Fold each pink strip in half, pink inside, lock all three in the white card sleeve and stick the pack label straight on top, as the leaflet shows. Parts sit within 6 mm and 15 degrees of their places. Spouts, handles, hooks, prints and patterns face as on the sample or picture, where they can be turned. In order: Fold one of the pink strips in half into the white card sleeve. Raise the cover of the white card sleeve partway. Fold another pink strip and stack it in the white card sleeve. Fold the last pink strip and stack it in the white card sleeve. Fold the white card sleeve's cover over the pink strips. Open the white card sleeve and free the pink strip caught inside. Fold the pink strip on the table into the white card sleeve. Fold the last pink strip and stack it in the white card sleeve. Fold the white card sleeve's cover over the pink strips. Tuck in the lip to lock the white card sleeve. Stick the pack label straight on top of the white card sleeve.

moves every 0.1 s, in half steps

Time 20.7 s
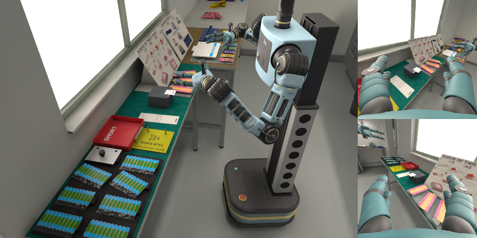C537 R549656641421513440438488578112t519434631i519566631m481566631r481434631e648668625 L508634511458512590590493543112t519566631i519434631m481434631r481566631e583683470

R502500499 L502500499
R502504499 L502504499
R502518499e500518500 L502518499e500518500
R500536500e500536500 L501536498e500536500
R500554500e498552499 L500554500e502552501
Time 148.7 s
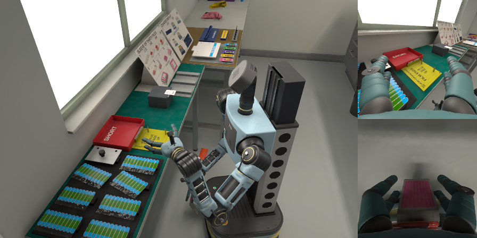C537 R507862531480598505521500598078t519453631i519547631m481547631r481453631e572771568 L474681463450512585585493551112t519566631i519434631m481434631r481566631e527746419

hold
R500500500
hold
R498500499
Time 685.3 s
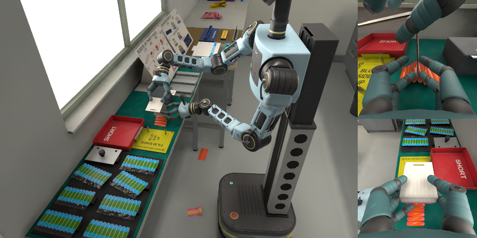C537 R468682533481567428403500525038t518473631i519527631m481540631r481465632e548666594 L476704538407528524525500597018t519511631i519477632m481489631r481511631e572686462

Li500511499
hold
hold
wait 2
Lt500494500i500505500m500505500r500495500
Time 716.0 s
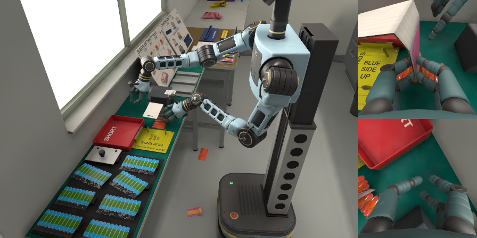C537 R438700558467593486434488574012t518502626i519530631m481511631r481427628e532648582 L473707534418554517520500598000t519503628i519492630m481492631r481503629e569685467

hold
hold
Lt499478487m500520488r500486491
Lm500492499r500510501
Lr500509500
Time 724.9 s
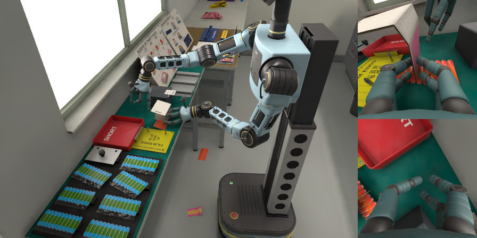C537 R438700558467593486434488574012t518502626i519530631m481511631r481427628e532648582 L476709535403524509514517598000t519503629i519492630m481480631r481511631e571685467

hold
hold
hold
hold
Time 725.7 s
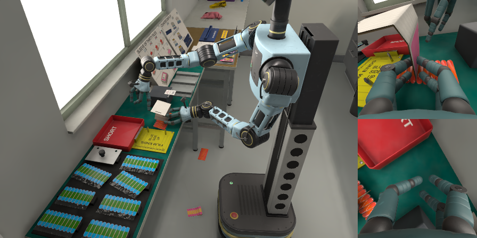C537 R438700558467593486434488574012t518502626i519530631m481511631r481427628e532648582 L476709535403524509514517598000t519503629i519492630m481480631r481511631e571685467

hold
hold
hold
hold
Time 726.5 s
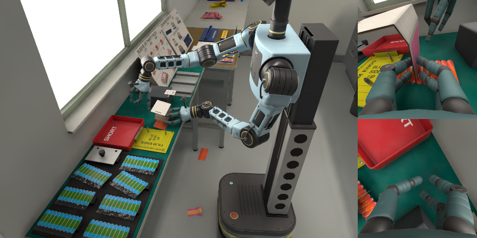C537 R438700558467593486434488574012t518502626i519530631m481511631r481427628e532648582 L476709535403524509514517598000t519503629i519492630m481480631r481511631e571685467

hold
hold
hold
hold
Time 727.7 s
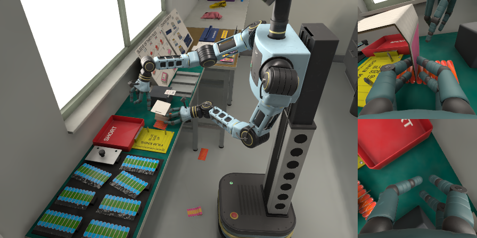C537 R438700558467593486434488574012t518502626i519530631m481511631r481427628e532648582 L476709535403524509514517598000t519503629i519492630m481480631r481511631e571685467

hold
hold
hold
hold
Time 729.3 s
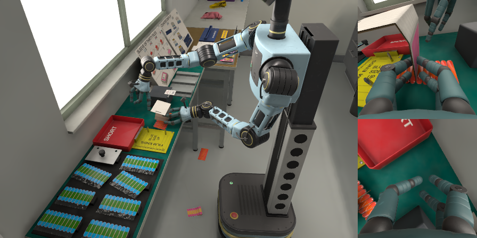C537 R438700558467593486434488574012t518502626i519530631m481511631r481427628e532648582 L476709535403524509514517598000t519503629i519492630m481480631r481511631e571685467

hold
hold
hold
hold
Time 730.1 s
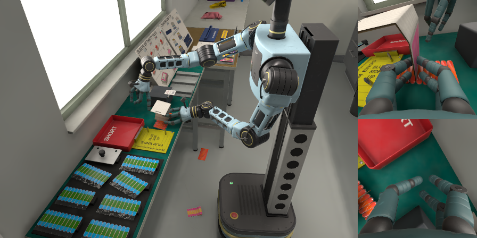C537 R438700558467593486434488574012t518502626i519530631m481511631r481427628e532648582 L476710535403524509514517598000t519503629i519492630m481480631r481511631e571685467

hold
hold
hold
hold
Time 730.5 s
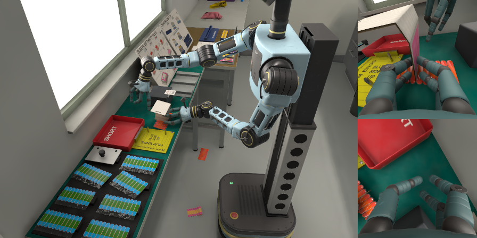C537 R438700558467593486434488574012t518502626i519530631m481511631r481427628e532648582 L476710535403524509514517598000t519503629i519492630m481480631r481511631e571685467

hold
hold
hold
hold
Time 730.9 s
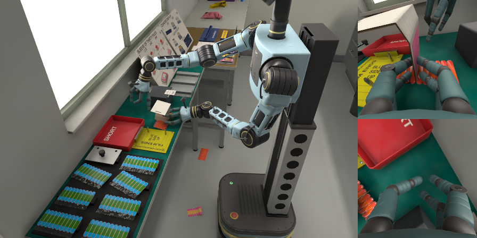C537 R438700558467593486434488574012t518502626i519530631m481511631r481427628e532648582 L476710535403524509514517598000t519503629i519492630m481480631r481511631e571685467

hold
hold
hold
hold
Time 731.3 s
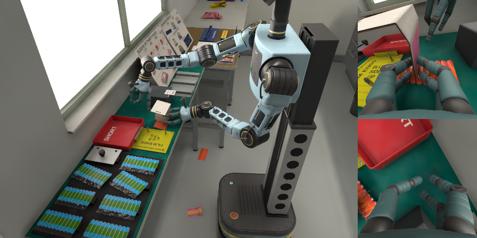C537 R438700558467593486434488574012t518502626i519530631m481511631r481427628e532648582 L476710535403524509514517598000t519503629i519492630m481480631r481511631e571685467

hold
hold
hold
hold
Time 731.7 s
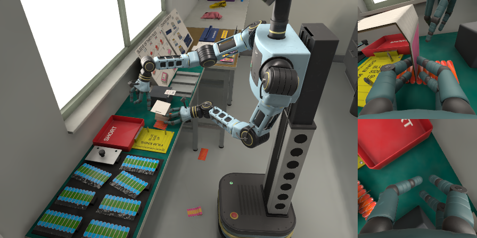C537 R438700558467593486434488574012t518502626i519530631m481511631r481427628e532648582 L476710535403524509514517598000t519503629i519492630m481480631r481511631e571685467

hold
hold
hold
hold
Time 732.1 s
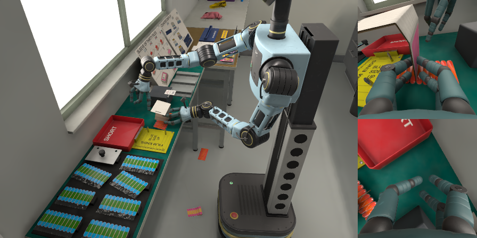C537 R438700558467593486434488574012t518502626i519530631m481511631r481427628e532648582 L476710535403524509514517598000t519503629i519492630m481480631r481511631e571685467

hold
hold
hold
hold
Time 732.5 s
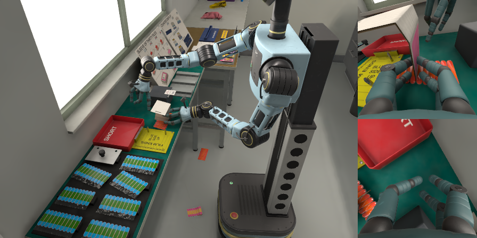C537 R438700558467593486434488574012t518502626i519530631m481511631r481427628e532648582 L476710535403524509514518598000t519503629i519492630m481480631r481511631e571685467

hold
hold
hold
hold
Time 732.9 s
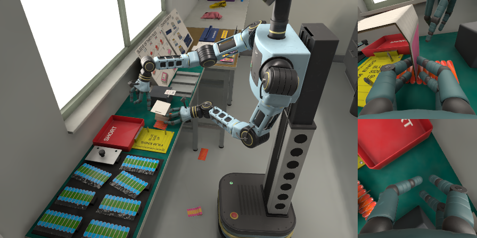C537 R438700558467593486434488574012t518502626i519530631m481511631r481427628e532648582 L476710535403524509514517598000t519503629i519492630m481480631r481511631e571685467

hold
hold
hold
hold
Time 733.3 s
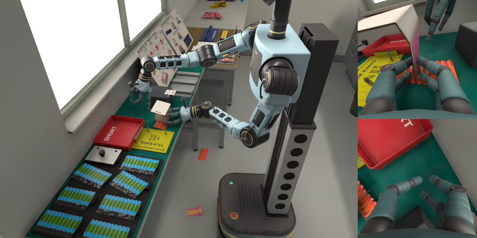C537 R438700558467593486434488574012t518502626i519530631m481511631r481427628e532648582 L476710535403524509514517598000t519503629i519492630m481480631r481511631e571685467

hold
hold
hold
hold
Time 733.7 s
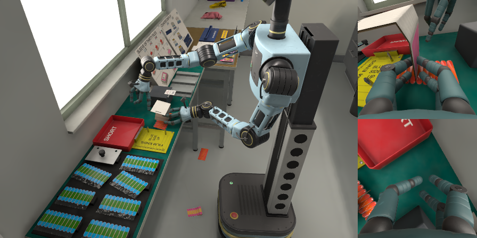C537 R438700558467593486434488574012t518502626i519530631m481511631r481427628e532648582 L476710535403524509514517598000t519503629i519492630m481480631r481511631e571685467

R511504493500498500500 L499498498498500493500
R520510489502496499500 L496496499496500484500
R527514485 L494496498496500478500
R530516484502494499500 L494494498497500476500
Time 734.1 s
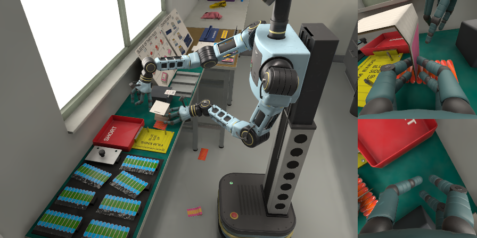C537 R441702556467594486433487573012t518502626i519530631m481511631r481427628e533651583 L476709535405531509515518597000t519503629i519492630m481480631r481511631e572685468

R531516482502494499500 L494494498499502477500
R531516482501494496500 L494494498499502477500
R531516482501494496500 L494494498497500476500
R530516484 L494496498496500478500
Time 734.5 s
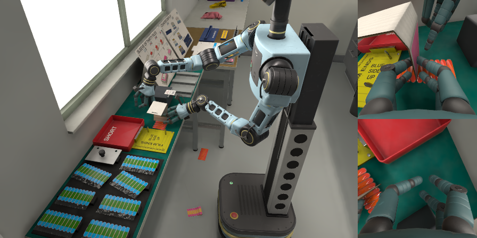C537 R445705553469594486430488571012t518502626i519530631m481511631r481427628e536655584 L475709535411544509518517597000t519503629i519492630m481480631r481511631e571685470

R524518489502496499500 L496496499498500485500
R517522493
R512522495
R509524497
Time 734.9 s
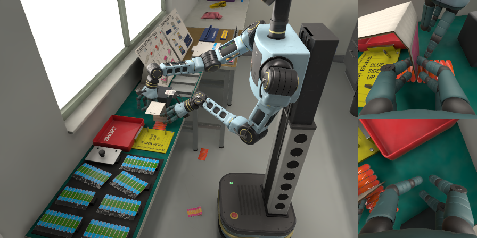C537 R448708552470594487429487569012t518502626i519530631m481511631r481427628e537657584 L474709535414550508519517597000t519503629i519492630m481480631r481511631e571684471

R509522497
R509520499
R507514498
hold
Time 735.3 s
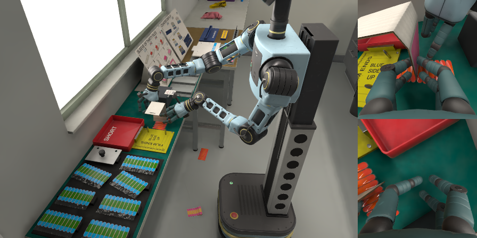C537 R449712552470594486429488569012t518502626i519530631m481511631r481427628e538659584 L474709535414550508519517597000t519503629i519492630m481480631r481511631e571684471

hold
hold
hold
hold
hold
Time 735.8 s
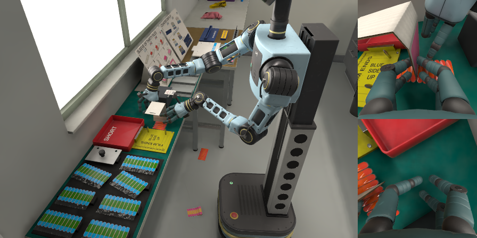C537 R449712552471595486429489570012t518502626i519530631m481511631r481427628e538658584 L474709535414550508519517597000t519503629i519492630m481480631r481511631e571684471

Lt500501499i500517489m500505500r500504500
Lt500521503i500492498
hold
Lt500522502i500492498
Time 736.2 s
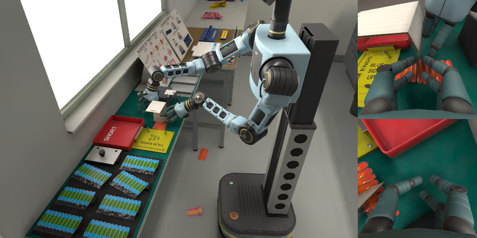C537 R449712552471595486429489570012t518502626i519530631m481511631r481427628e538658584 L474709535414550508519517597011t519518631i519490628m481484631r481514631e571684471

Lt500507500i500492502
Lt500495500i500497503
Lt500490499i500499503
Lt500491499i500501502
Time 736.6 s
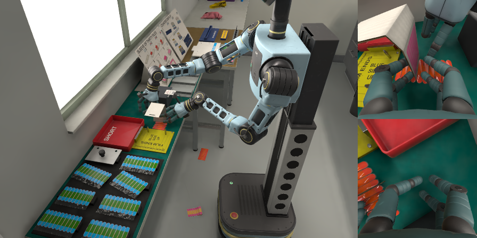C537 R449712552471595486429489570012t518502626i519530631m481511631r481427628e538658584 L474709535414550508519517597019t519519631i519484630m481485631r481515631e570684471

hold
Lt500497500
hold
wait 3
L503492497505504506500e497502482
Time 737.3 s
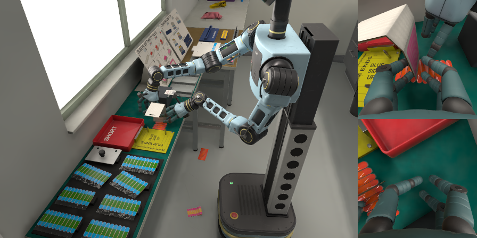C537 R449712552471595486429489570012t518502626i519530631m481511631r481427628e538658584 L474709535414550508519517597014t519515631i519485631m481485631r481515631e571684471

L503484497511508512500
L504478495518512516500
L504476493521514519500
L504476493521514519500
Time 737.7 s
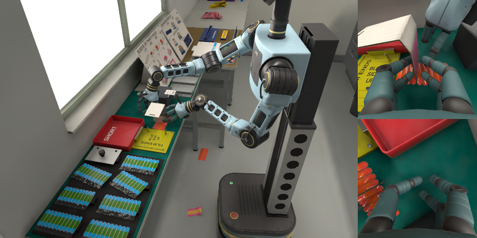C537 R449712552471595486429489570012t518502626i519530631m481511631r481427628e538658584 L474706535411542517523510597014t519515631i519485631m481485631r481515631e572685466

L504476493519514518500
L502476494519512520500
L502476494519512518500
L502478494514508515500
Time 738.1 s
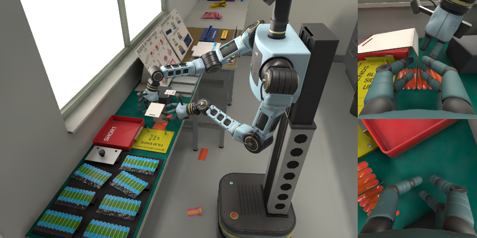C537 R450712552471595486429489570012t518502626i519530631m481511631r481427628e538658584 L474702534409532527529503596014t519515631i519485631m481485631r481515631e574686460

L501476496
L501476498
L501476498
L501476498
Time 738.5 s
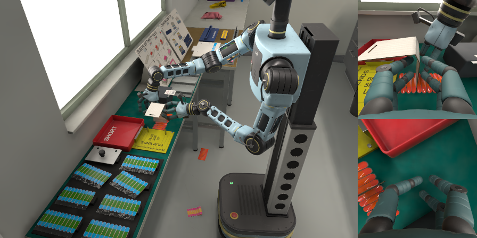C537 R450712552471595486429489570012t518502626i519530631m481511631r481427628e538658584 L474698534408526531532500595014t519515631i519485631m481485631r481515631e574686458

L501476498
L501476498e487498494
L501474498
L501476498
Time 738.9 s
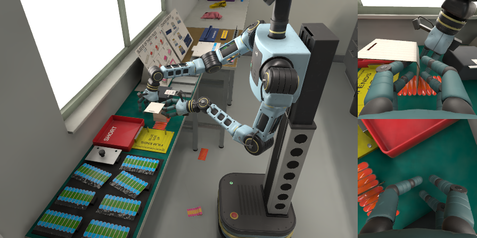C537 R450712552471595486429489570012t518502626i519530631m481511631r481427628e538658584 L474694533408526530531500595014t519515631i519485631m481485631r481515631e573686457

L501476498
L501476498i500500501
L501476498i500499501
L501476498
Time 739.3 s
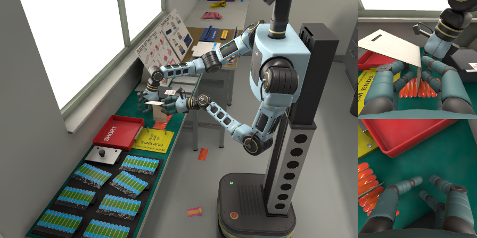C537 R450712552471595486429489570012t518502626i519530631m481511631r481427628e538658584 L474690533408526530532500595015t519515631i519485631m481485631r481515631e572686457

L500476500
L501476498i500501499
L501476498
L501482498i500502498
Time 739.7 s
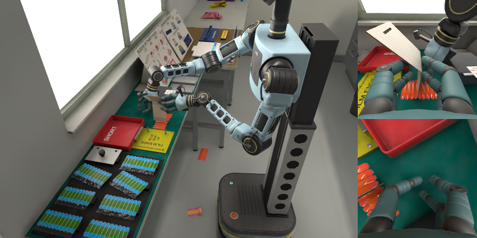C537 R450712552471595486429489570012t518502626i519530631m481511631r481427628e538658584 L474686533408526530531500595015t519515631i519485631m481485631r481516631e571686457

hold
hold
Li500501500
Li500500501r500499500
